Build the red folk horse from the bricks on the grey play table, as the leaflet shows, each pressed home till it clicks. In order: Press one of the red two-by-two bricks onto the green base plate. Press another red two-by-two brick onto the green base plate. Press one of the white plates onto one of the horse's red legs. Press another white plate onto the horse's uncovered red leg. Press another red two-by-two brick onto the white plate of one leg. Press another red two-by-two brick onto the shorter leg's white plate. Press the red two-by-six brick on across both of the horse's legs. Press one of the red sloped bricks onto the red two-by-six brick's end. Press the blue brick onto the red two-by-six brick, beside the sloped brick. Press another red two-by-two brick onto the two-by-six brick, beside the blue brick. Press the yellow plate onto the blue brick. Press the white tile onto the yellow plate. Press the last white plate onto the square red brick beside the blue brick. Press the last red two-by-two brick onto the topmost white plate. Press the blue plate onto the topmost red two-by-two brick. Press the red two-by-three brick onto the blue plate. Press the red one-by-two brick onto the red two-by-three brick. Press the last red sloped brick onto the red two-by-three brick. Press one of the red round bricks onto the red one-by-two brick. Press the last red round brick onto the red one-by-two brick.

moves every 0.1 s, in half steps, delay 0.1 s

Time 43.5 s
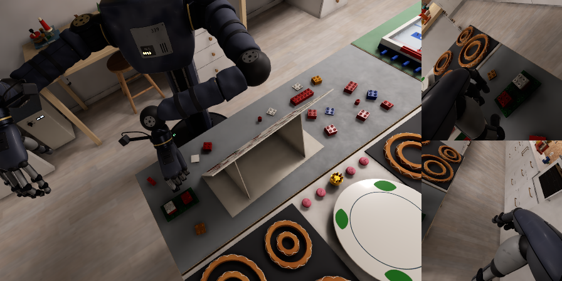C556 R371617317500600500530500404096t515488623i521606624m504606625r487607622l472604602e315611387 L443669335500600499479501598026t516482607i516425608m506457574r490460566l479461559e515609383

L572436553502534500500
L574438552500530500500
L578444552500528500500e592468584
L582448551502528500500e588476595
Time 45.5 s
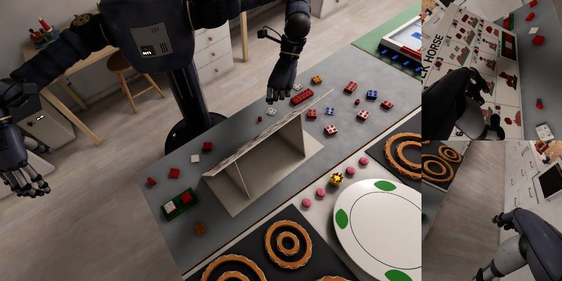C556 R371617317500600500530500404096t515488623i521606624m504606625r487607622l472604602e315611387 L530664400499600500553500584026t516482607i516425608m506457574r490460566l479461559e549617498

L555556577500522498500e461516554
L553558577500522498500e464516545
L553558575500524500500e470516534
L553556575502526500500e477514525
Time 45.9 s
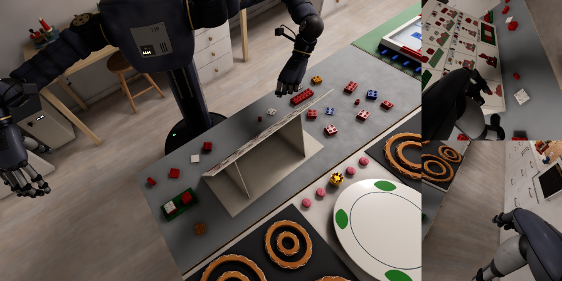C556 R371617317500600500530500404096t515488623i521606624m504606625r487607622l472604602e315611387 L542677417499600499567501574026t516482607i516425608m506457574r490460566l479461559e541621509

L555556575502526498500
L553556573500526498500
L548554570500524500500
L543548561502522500500
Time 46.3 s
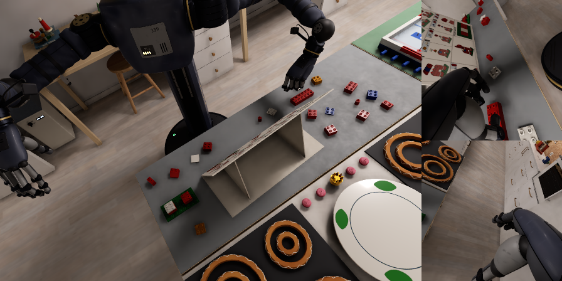C556 R371617317500600500530500404096t515488623i521606624m504606625r487607622l472604602e315611387 L552687431500600499578501562026t516482607i516425608m506457574r490460566l479461559e538623512

L530538544502516498500
L520528526500510498500
L510514513
hold
